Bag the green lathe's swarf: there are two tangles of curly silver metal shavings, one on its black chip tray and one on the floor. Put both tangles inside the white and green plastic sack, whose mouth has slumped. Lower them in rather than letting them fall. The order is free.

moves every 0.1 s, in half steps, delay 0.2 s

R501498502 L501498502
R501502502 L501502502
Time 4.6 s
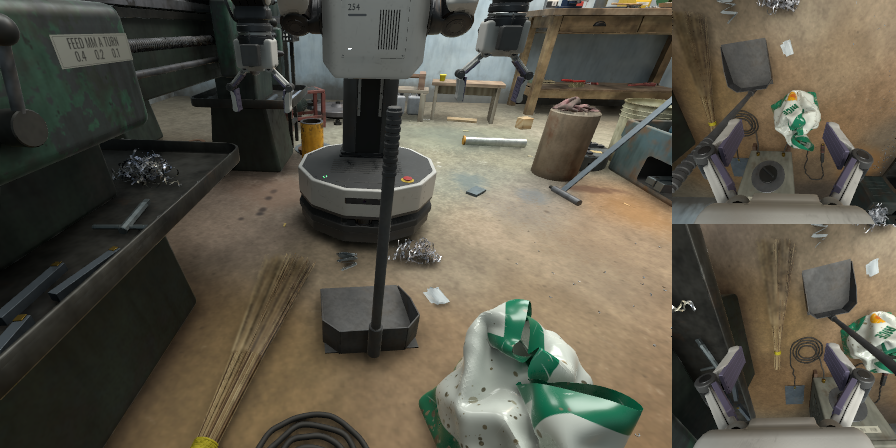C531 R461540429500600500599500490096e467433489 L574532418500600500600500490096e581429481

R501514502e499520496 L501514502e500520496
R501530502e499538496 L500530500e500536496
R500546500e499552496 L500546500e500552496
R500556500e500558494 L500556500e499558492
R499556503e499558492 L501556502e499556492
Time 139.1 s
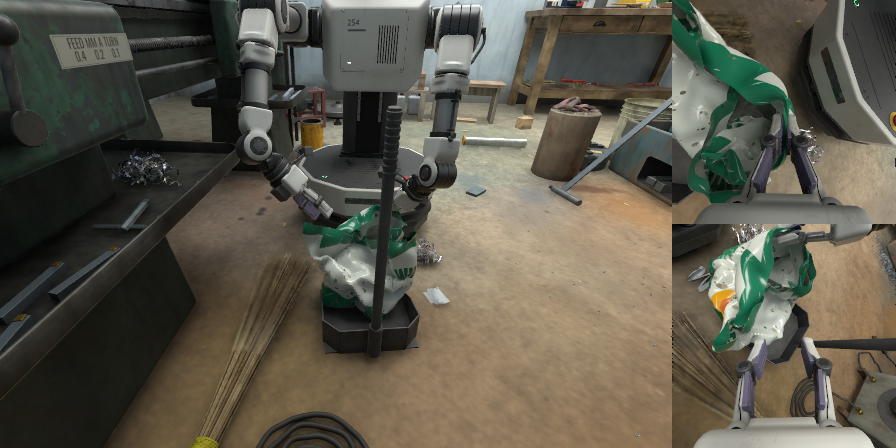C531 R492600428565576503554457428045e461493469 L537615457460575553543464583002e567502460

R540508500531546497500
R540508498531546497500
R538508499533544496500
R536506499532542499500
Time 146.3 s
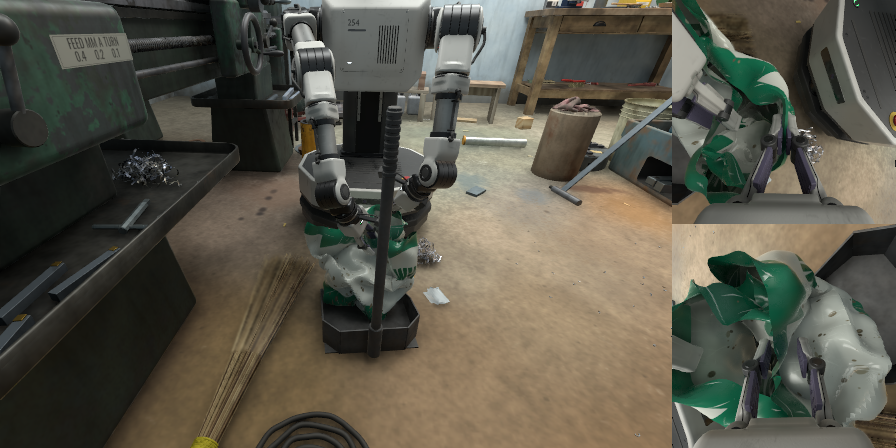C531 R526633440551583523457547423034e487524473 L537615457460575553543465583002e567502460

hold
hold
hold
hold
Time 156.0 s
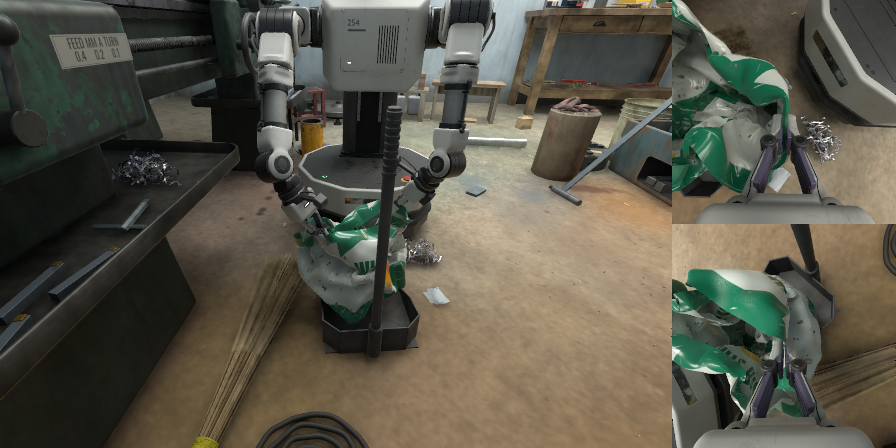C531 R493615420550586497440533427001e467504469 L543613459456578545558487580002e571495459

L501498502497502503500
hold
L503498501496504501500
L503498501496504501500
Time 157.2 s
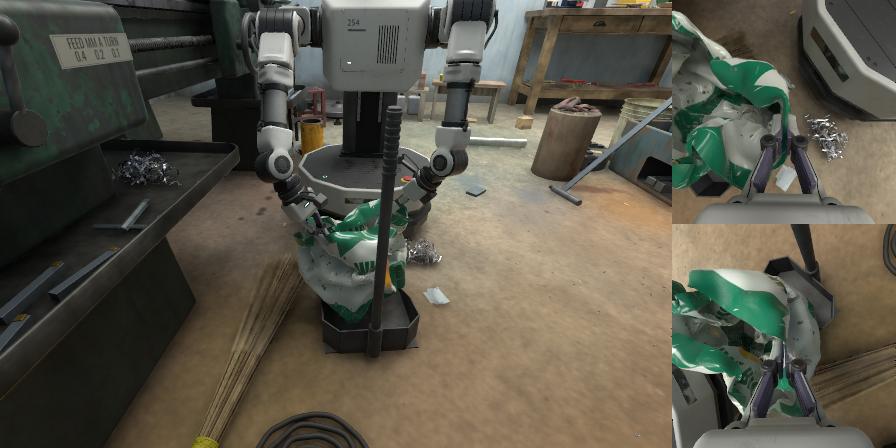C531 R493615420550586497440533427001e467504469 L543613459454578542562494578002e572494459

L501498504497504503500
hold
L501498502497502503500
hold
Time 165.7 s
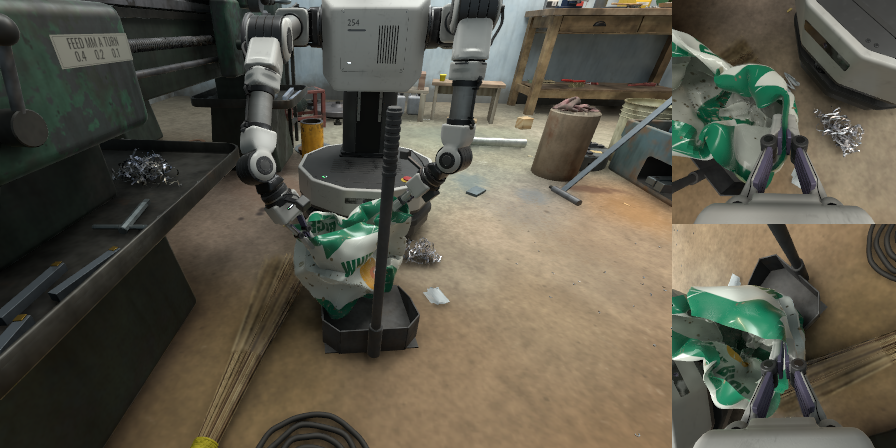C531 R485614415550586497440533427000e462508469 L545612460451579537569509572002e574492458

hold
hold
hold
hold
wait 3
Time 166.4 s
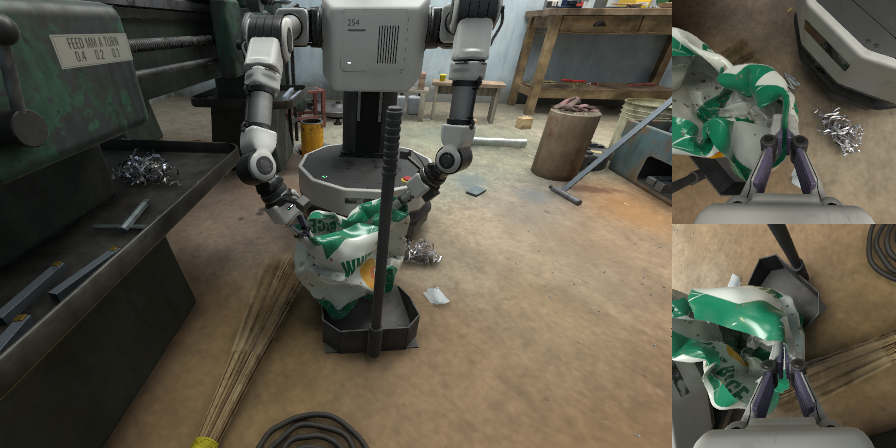C531 R485614415550586497440533427001e462508469 L545612460451579537569509572002e574492458

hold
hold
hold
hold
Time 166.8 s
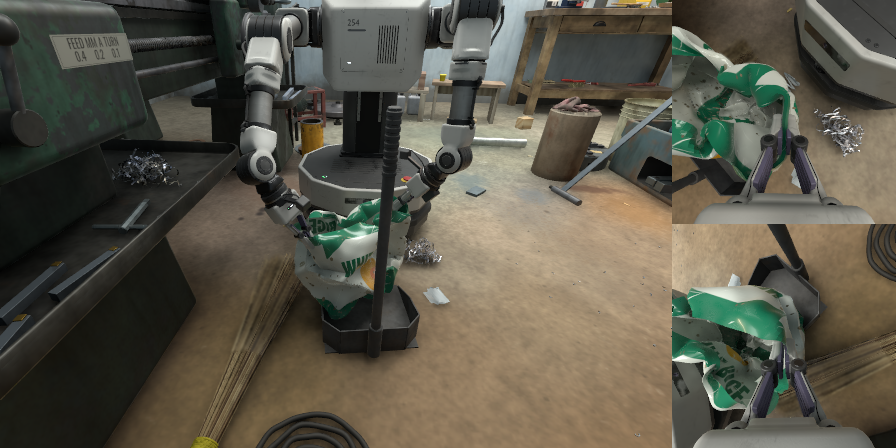C531 R485614415550586497440533427001e462508469 L545612460451579537569509572002e574492458

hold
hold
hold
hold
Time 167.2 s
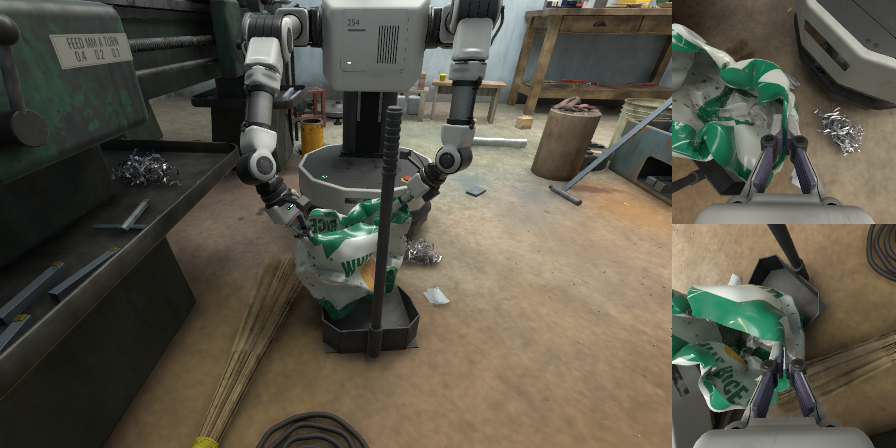C531 R485614415550586497440533427001e462508469 L545612460451579538569509572001e574492458

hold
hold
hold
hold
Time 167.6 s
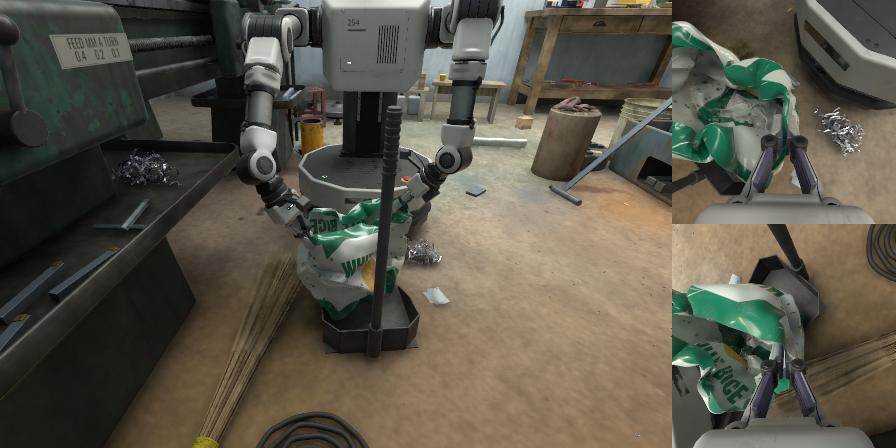C531 R485614415550586497440533427001e462508469 L545612460451579538569509572001e574492458

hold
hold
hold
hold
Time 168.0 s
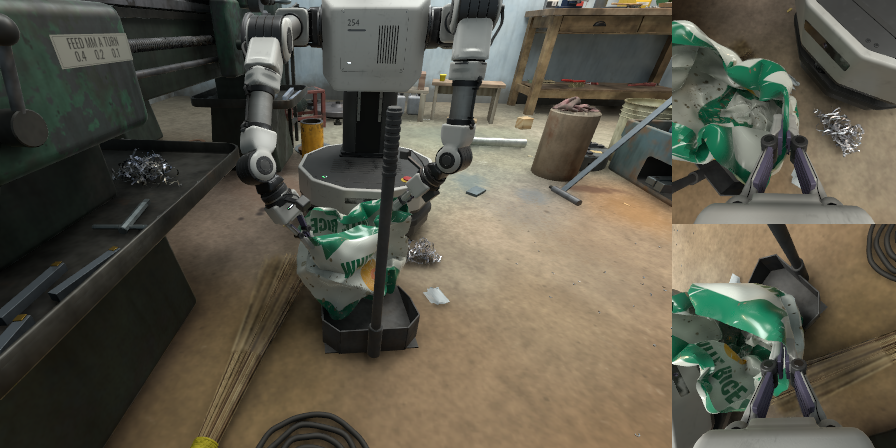C531 R485614415550586497440533427001e462508469 L545612460451579538569509572001e574492458

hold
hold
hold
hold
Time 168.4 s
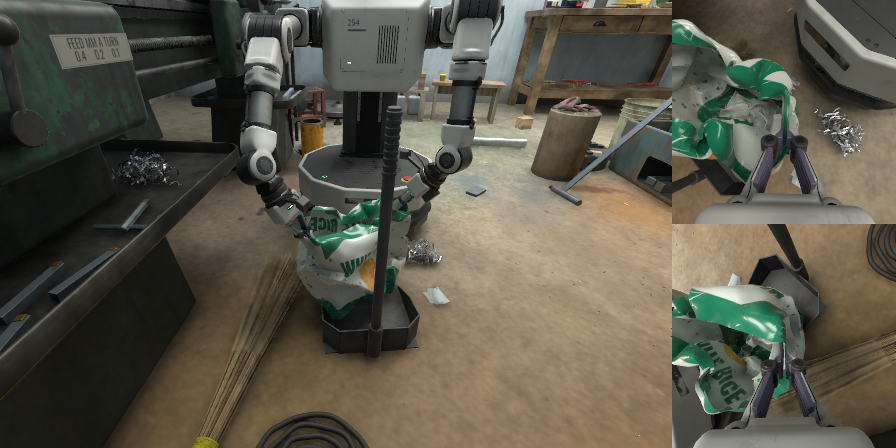C531 R485614415550586497440533427001e462508469 L545612460451579537569509572001e574492458

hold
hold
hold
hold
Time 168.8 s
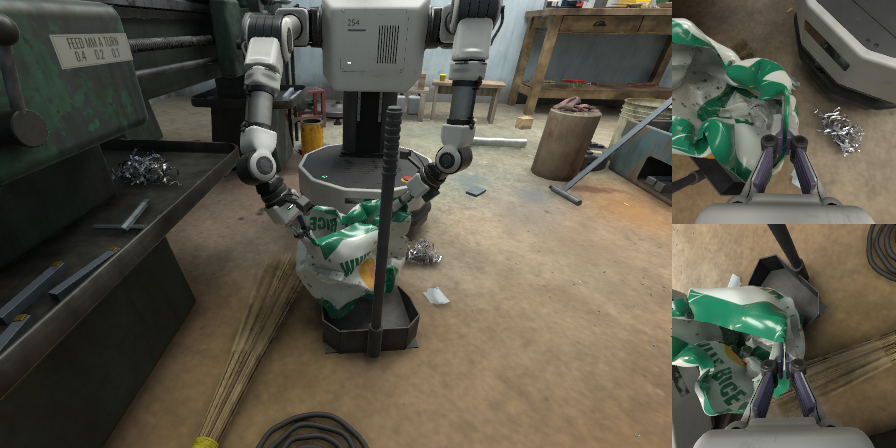C531 R485614415550586497440533427001e462508469 L545612460451579537569509572001e574492458

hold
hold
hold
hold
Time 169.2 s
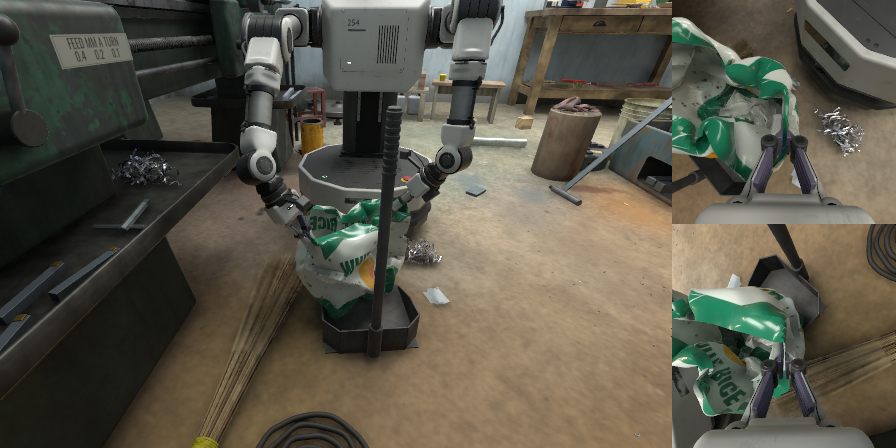C531 R485614415550586497440533427001e462508469 L545612460451579537569509572001e574492458

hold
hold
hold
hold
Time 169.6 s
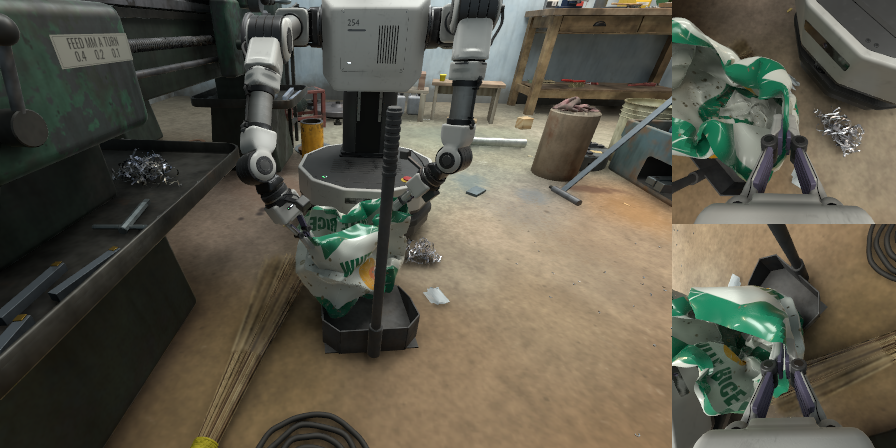C531 R485614415550586497440533427000e462508469 L545612460451579537569509572001e574492458

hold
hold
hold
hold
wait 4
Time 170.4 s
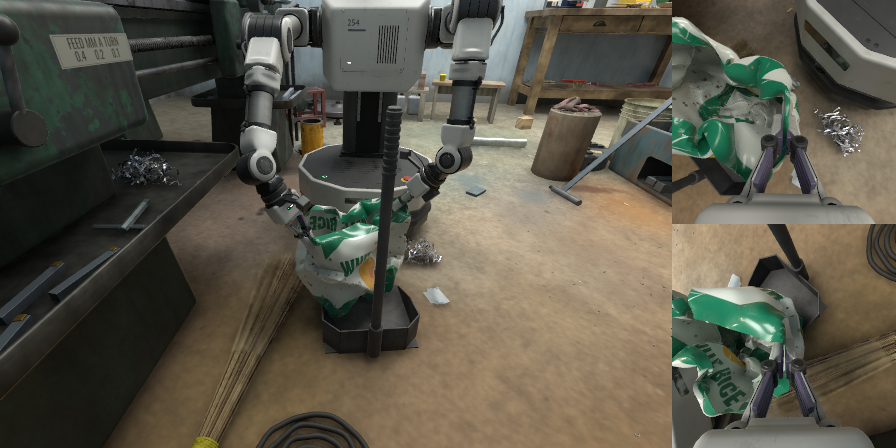C531 R485614415550586497440533427001e462508469 L545612460451579537569509572001e574492458

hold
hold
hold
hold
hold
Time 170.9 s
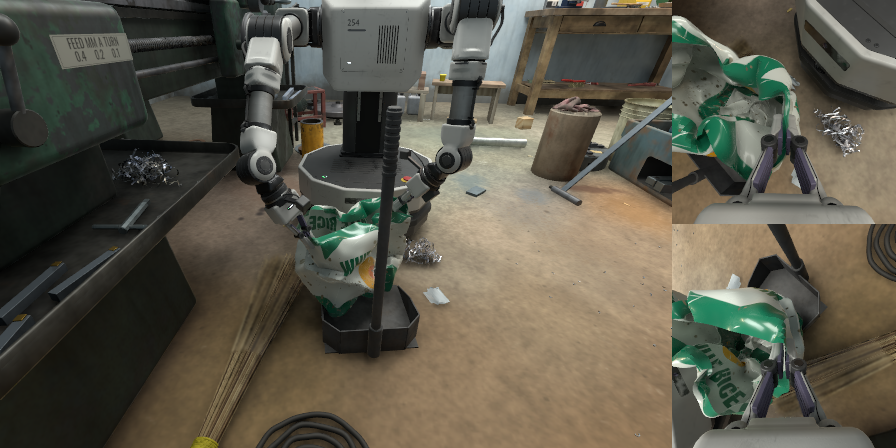C531 R485614415550586497440533427001e462508469 L545612460451579537569509572001e574492458

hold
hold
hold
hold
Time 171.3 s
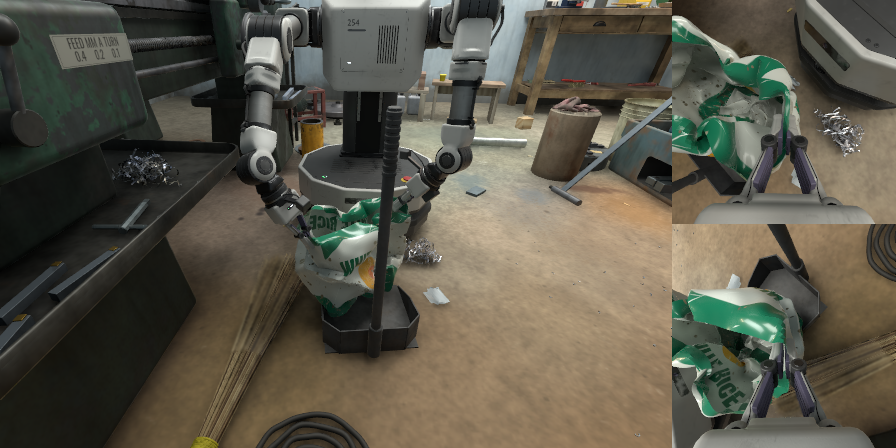C531 R485614415550586497440533427000e462508469 L545612460451579537569509572001e574492458

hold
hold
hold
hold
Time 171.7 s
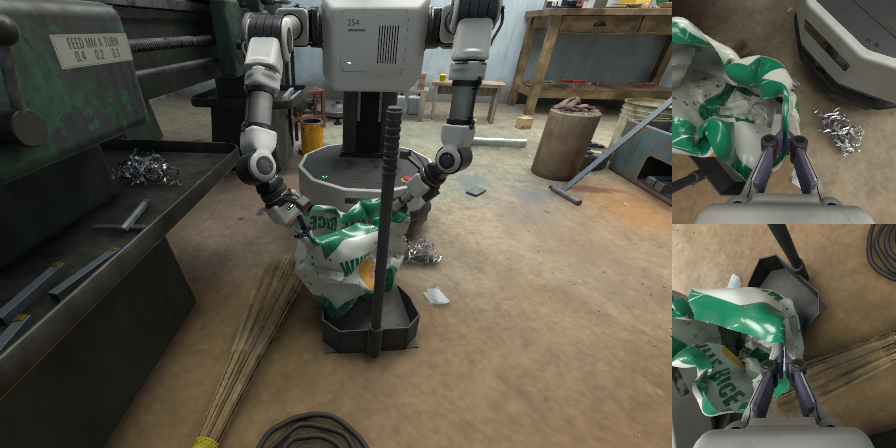C531 R485614415550586497440533427000e462508469 L545612460451579537569509572001e574492458

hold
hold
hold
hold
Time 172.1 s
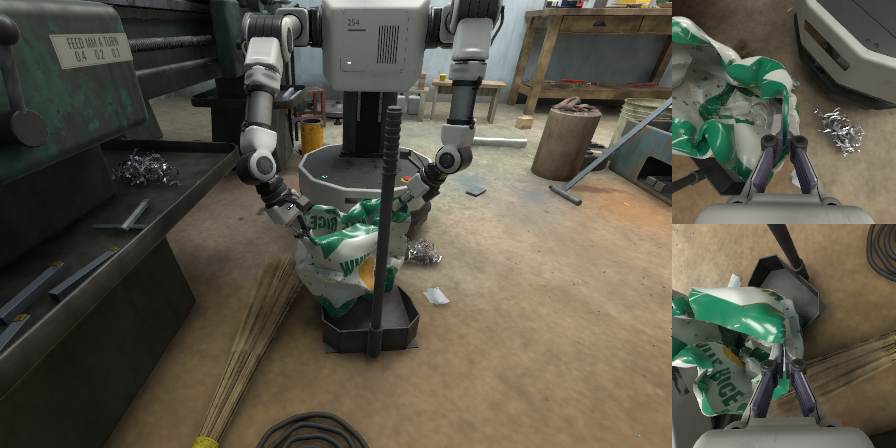C531 R485614415550586497440533427001e462508469 L545612460451579537569509572001e574492458

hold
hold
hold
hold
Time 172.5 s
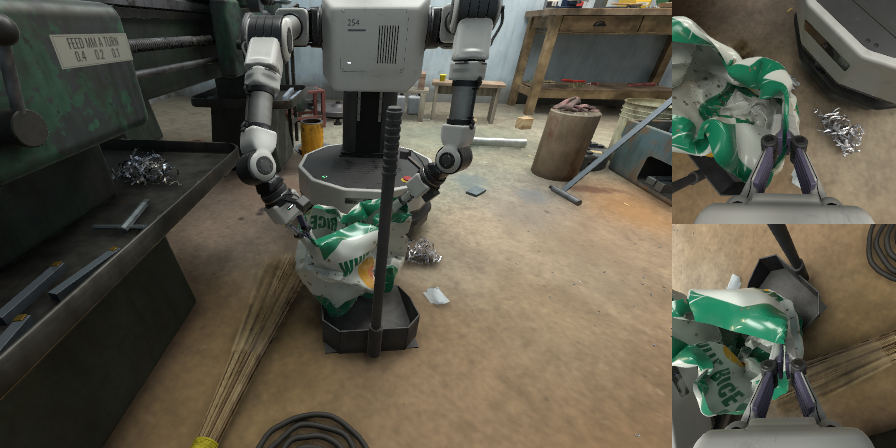C531 R485614415550586497440533427001e462508469 L545612460451579537569509572001e574492458

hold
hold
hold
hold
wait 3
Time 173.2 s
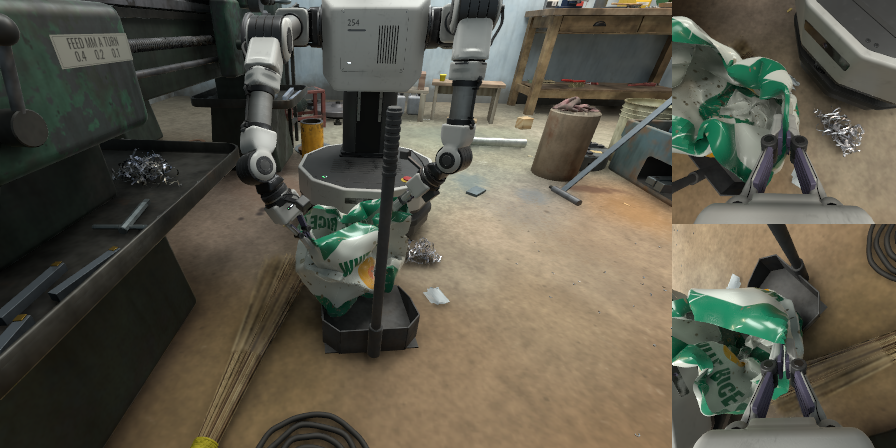C531 R485614415550586497440533427001e462508469 L545612460451579537569509572001e574493458

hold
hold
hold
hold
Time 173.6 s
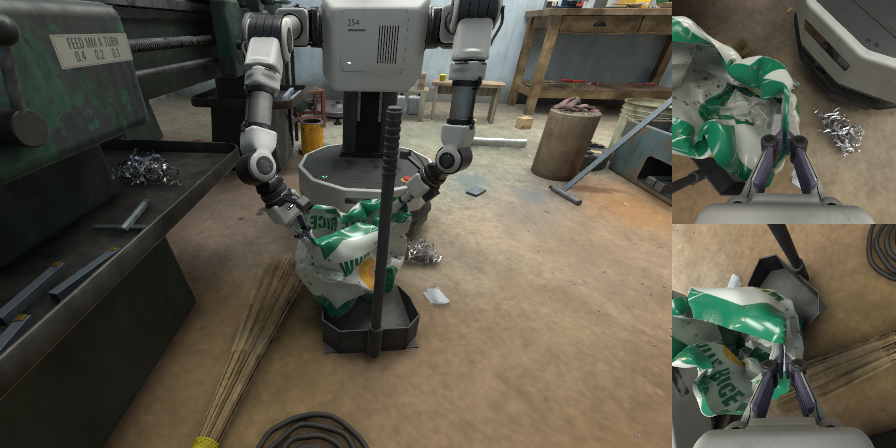C531 R485614415550586497440533427001e462508469 L545612460451579537569509572001e574492458

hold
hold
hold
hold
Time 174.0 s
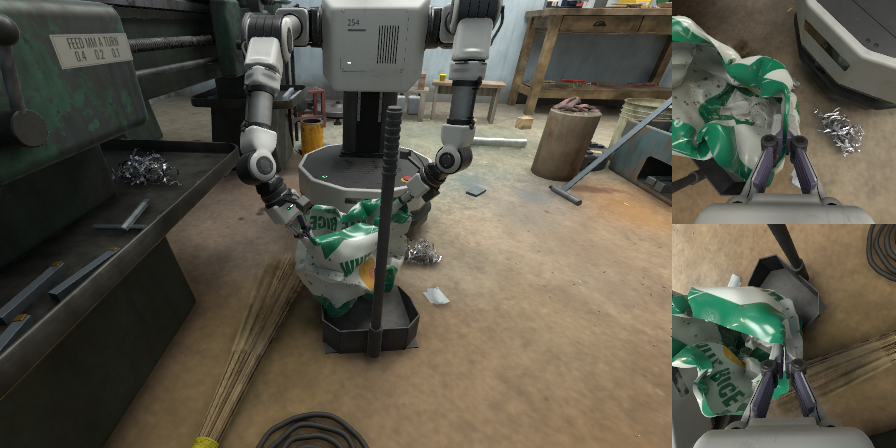C531 R485614415550586497440533427001e462508469 L545612460451579537569509572001e574492458

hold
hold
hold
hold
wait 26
